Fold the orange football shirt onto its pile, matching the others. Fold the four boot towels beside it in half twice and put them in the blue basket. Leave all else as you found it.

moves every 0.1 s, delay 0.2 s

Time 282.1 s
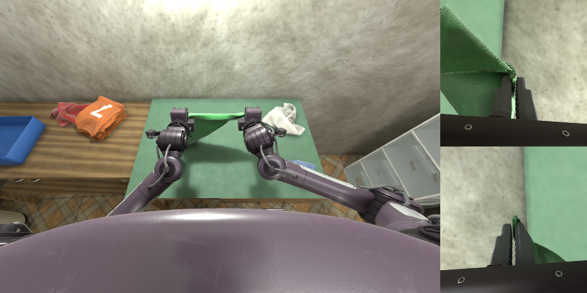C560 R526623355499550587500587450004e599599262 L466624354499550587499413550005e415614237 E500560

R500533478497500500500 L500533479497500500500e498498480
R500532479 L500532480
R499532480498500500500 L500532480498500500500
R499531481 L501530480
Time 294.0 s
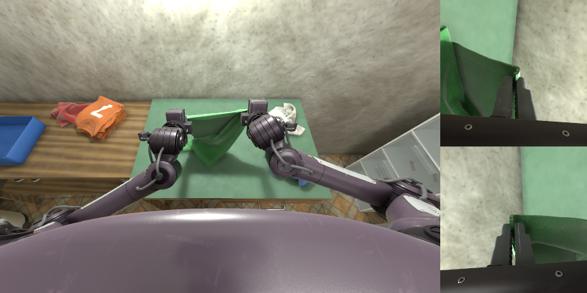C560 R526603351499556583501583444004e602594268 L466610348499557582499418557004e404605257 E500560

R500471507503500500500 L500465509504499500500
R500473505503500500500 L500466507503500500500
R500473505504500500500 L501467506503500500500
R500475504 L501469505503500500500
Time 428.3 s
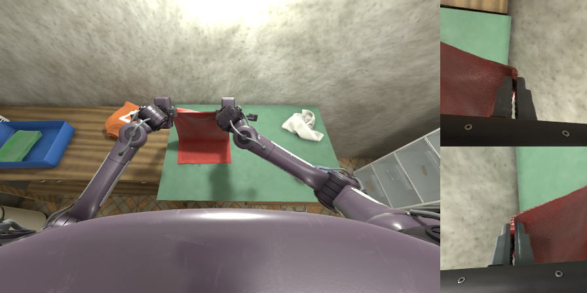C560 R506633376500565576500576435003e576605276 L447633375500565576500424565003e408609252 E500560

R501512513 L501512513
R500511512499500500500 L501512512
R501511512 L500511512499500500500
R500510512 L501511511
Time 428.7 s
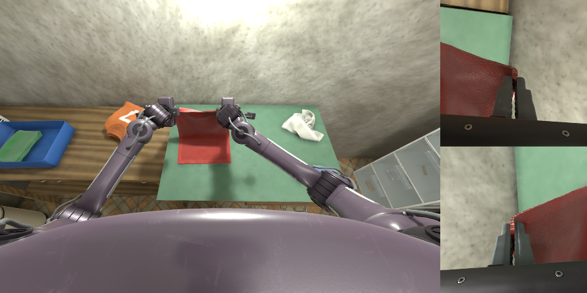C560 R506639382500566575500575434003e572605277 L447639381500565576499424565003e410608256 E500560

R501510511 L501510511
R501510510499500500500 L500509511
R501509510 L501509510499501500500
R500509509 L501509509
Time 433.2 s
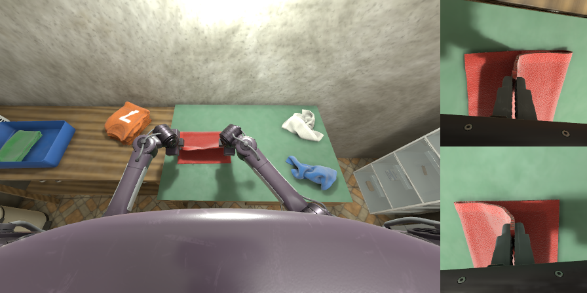C560 R509674347500596528501528404003e560616257 L449674346500596528498472596003e427617246 E500560

R501512491493500500500 L501513490493500500500
R501512493494500500500 L501512493494500500500
R501512494494500500500 L500512494494500500500
R501512495495500499500 L500511495495500500500
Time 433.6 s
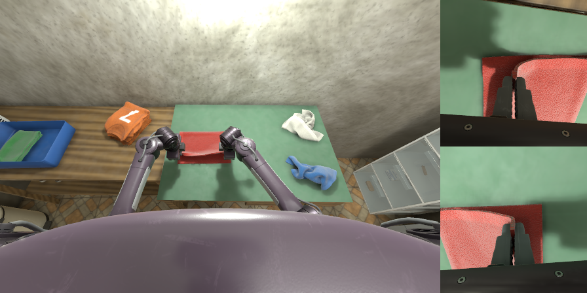C560 R509679344499598520501520402003e556617256 L449679343500598519499481598003e431617247 E500560

R500510496496500500500 L501510497495500500500
R500509497496500500500 L501509497496500500500
R501508498496500500500 L501508497496500500500
R501505498 L500505498
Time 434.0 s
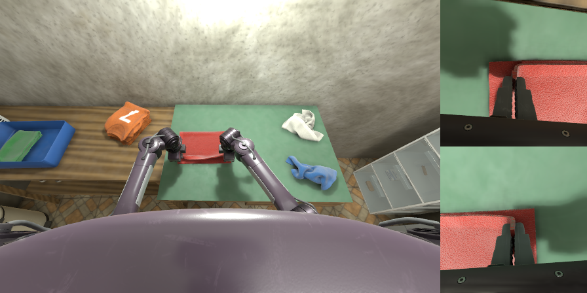C560 R509684342500599513502513401003e553616257 L449684341500599512498488599003e432617250 E500560

hold
hold
hold
hold
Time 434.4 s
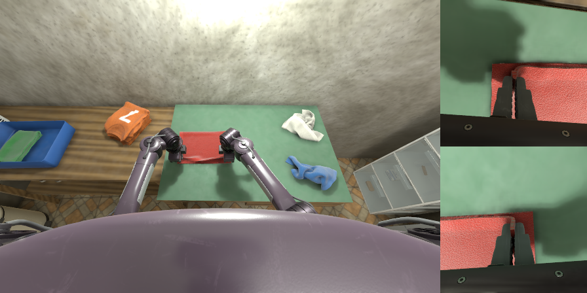C560 R509686342500599511502511401003e553616258 L449686341500599510499490599003e433617251 E500560

hold
R500499497500500500510 L501499497500500501510
R500499495500500500521 L501499494500500501520
R501499493 L500499493
R501498492500500500531 L500498494500499500530
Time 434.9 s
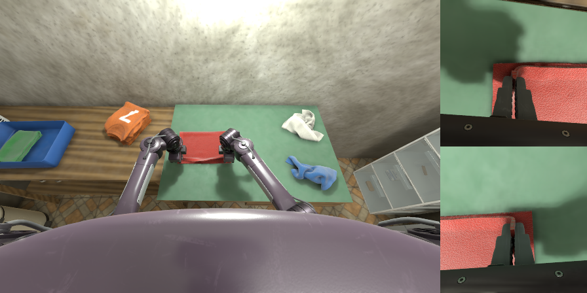C560 R509685340500599511502511401004e553616257 L449686340499599510499490599005e432617250 E500560

R501498493 L501498494
R501499494500500500519 L501499493500500500517
R500499494 L501499493
R500498494 L500498494
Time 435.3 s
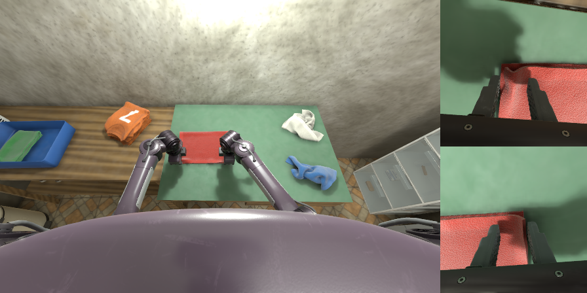C560 R509685338500599511502511401044e554617255 L449685338499599510498490599044e432618247 E500560

R502496496 L499495496
R503493498 L499493498
R504491499 L499492499
R504492499 L499491499
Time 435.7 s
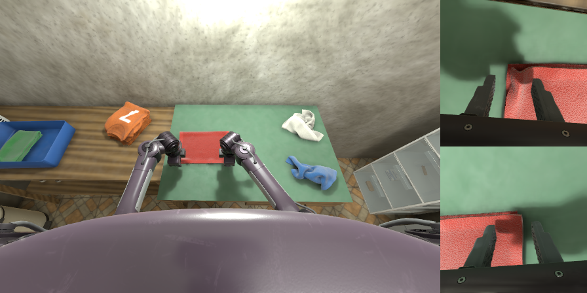C560 R510683337500599511502511401044e555617253 L449683336499599510498490599044e433618246 E500560

R504492499 L499491499
R503492499 L499492500
R505492499 L499493501500496499500
R506491499 L500494503499493498500
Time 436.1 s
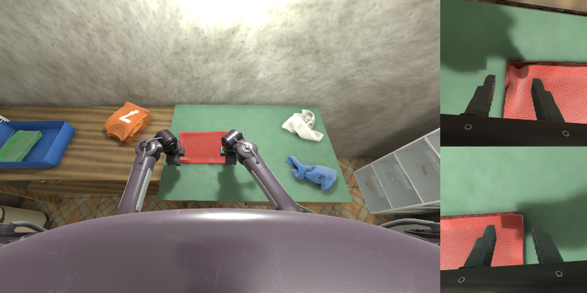C560 R511680337500599511502511401044e555618252 L448680336499599510498490599044e435618245 E500560

R508491498 L500495504499490498500
R509491497501501500500 L501495505499489498500
R511491497 L500495504499488498500
R511489497 L500495504499487498494
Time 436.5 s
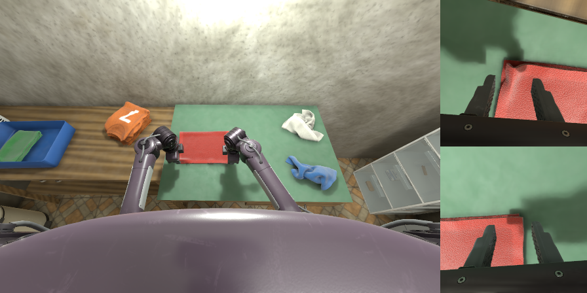C560 R514676336500599512501512401044e556618250 L448678338501600509484491598044e439618247 E500560

R512488497501500500500 L499495506499486499500
R513489497 L499495507499485498500
R514489497 L500495507499484498500
R514489497501500500500 L500495507499484498500
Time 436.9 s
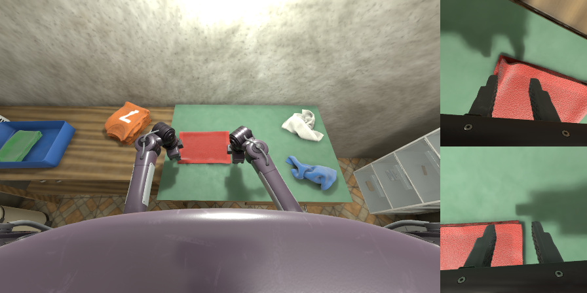C560 R520671335500599513501513401044e557619246 L447676342503600507460494591038e442618249 E500560

R515488497 L499496507498484498500
R516488497 L499497507498483498500
R516490497 L499498507498482498500
R516490497 L499499508498482498500
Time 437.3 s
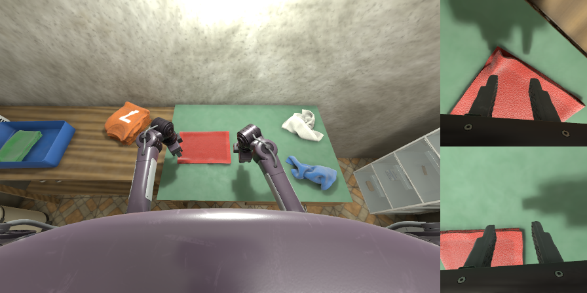C560 R527666334500599514501514401044e557619243 L447675345504600505438498578038e444617253 E500560

R516490497 L500500508498482498500
R517490497 L500499508498482498500
R517491497 L500500508498483498500
R517492497 L500500508498483499500
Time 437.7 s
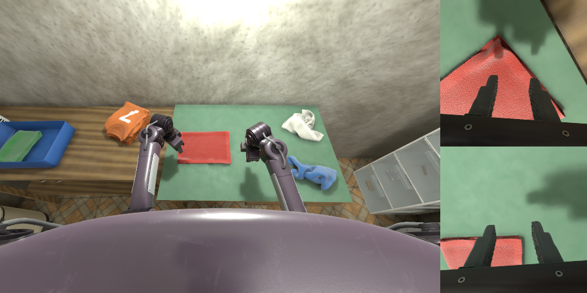C560 R533663334500599514501514401044e555619240 L447675348506600503421503561038e445616257 E500560

R517492497 L500501508498483499500
R517492497 L500502508498484499500
R517492498 L500502507498484499500
R516494498 L500502507498485499500
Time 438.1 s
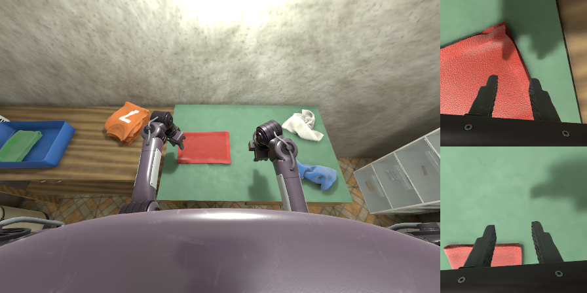C560 R542659333500599514501514401044e553619237 L447676353508600501407507536038e446615262 E500560

R515494498 L501503507499486499500
R514494497 L501503506499486499500
R513495497 L500502505498487499500
R512496498 L500502505498489499500
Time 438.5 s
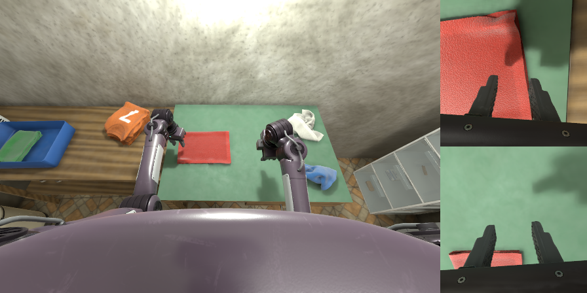C560 R547657332500599514501514401044e551619237 L447678356509600501402509516038e446613265 E500560

R511496499 L501503505499490499500
R510497499 L501503503499492500500
R506498498 L500500502499495500500
hold
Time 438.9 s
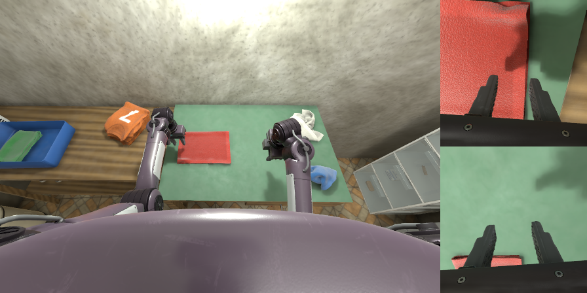C560 R553655332500599514501514401044e550619237 L447679358510600499400510500038e447612268 E500560

hold
hold
hold
L500503499
L500506499501500500500
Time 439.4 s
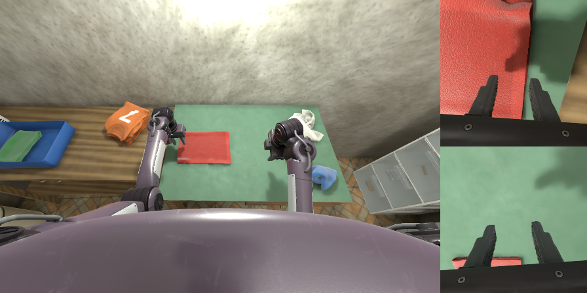C560 R553655331500599514501514401044e550619236 L447679359510599499401510499038e447611269 E500560

L499508499
L499510498
L499510499
L499510499501501500500
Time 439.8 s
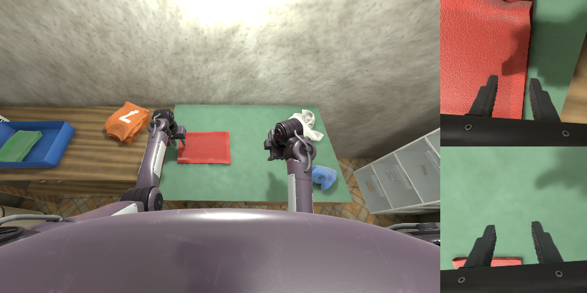C560 R553655331500599514501514401044e550619236 L447683358510599500401510499038e446611269 E500560

L499509500
L500507499
L500502499
L500500499
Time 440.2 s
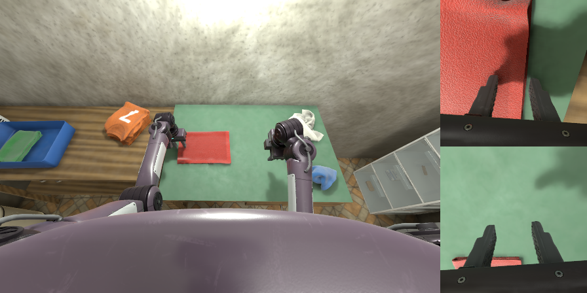C560 R553655331500599514501514401044e550619236 L447687359510599500401510500038e446611270 E500560

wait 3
L500500499
L500502499
L500503499
L500502499
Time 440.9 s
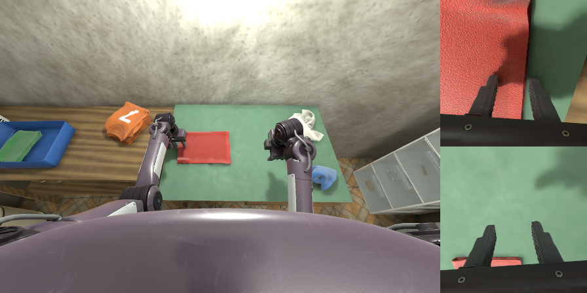C560 R553655331500599514501514401044e550619236 L447688359510599500401510500038e446611270 E500560

L500502499
L501502499
L501503499
L501503499500500500492
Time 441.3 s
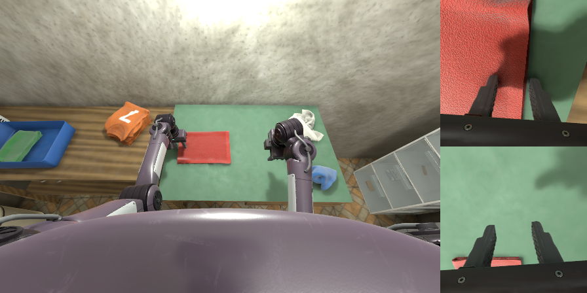C560 R553655331500599514501514401044e550619237 L447689359510599500401510500038e446611271 E500560

L502503499
L503503499500500500490
L504503498
R500500500 L503503498500499500490
